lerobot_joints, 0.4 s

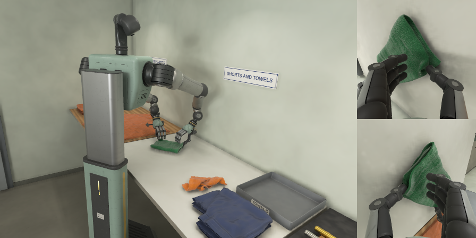R joints 72 24 -113 51 -71 38 -26, 486 -204 48, -46 35 -82, -63 51 58, 42, tips 0 -31 145, 23 29 146, 0 29 146, -23 29 147. L joints 66 9 -97 55 -64 20 4, 485 -34 46, -36 -43 -83, 54 63 -56, 40, tips 0 30 145, 23 -28 147, 0 -28 146, -23 -28 147. Torso joints 864. Base. Camera -1009 -755 722, 89 35 -30, 37 -93 5
{"right_j1.pos": 72.3, "right_j2.pos": 24.3, "right_j3.pos": -112.8, "right_j4.pos": 50.7, "right_j5.pos": -71.4, "right_j6.pos": 37.7, "right_j7.pos": -25.9, "right_grip.pos": 33, "right_thumb_x.pos": 0.0, "right_thumb_y.pos": -30.6, "right_thumb_z.pos": 144.9, "right_index_x.pos": 23.0, "right_index_y.pos": 29.2, "right_index_z.pos": 146.3, "right_middle_x.pos": 0.0, "right_middle_y.pos": 29.2, "right_middle_z.pos": 146.2, "right_ring_x.pos": -23.0, "right_ring_y.pos": 29.3, "right_ring_z.pos": 146.6, "left_j1.pos": 65.7, "left_j2.pos": 9.0, "left_j3.pos": -97.2, "left_j4.pos": 54.6, "left_j5.pos": -64.0, "left_j6.pos": 20.5, "left_j7.pos": 4.5, "left_grip.pos": 32, "left_thumb_x.pos": 0.0, "left_thumb_y.pos": 29.7, "left_thumb_z.pos": 145.0, "left_index_x.pos": 23.0, "left_index_y.pos": -27.9, "left_index_z.pos": 146.6, "left_middle_x.pos": 0.0, "left_middle_y.pos": -27.9, "left_middle_z.pos": 146.4, "left_ring_x.pos": -23.0, "left_ring_y.pos": -27.9, "left_ring_z.pos": 146.7, "t1.pos": 863.6, "forward.pos": 0.0, "left.pos": 0.0, "turn_left.pos": 0.0}

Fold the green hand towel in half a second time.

{"right_j1.pos": 72.1, "right_j2.pos": 23.9, "right_j3.pos": -112.4, "right_j4.pos": 50.8, "right_j5.pos": -71.3, "right_j6.pos": 37.4, "right_j7.pos": -25.2, "right_grip.pos": 34, "right_thumb_x.pos": 0.0, "right_thumb_y.pos": -31.0, "right_thumb_z.pos": 145.0, "right_index_x.pos": 23.0, "right_index_y.pos": 29.4, "right_index_z.pos": 146.6, "right_middle_x.pos": 0.0, "right_middle_y.pos": 29.7, "right_middle_z.pos": 146.5, "right_ring_x.pos": -23.0, "right_ring_y.pos": 29.8, "right_ring_z.pos": 146.8, "left_j1.pos": 66.6, "left_j2.pos": 8.9, "left_j3.pos": -97.7, "left_j4.pos": 62.3, "left_j5.pos": -64.0, "left_j6.pos": 8.3, "left_j7.pos": 11.8, "left_grip.pos": 28, "left_thumb_x.pos": 0.0, "left_thumb_y.pos": 26.1, "left_thumb_z.pos": 145.0, "left_index_x.pos": 23.0, "left_index_y.pos": -27.2, "left_index_z.pos": 146.4, "left_middle_x.pos": 0.0, "left_middle_y.pos": -27.4, "left_middle_z.pos": 146.4, "left_ring_x.pos": -23.0, "left_ring_y.pos": -25.4, "left_ring_z.pos": 146.7, "t1.pos": 863.6, "forward.pos": 0.0, "left.pos": 0.1, "turn_left.pos": 0.0}
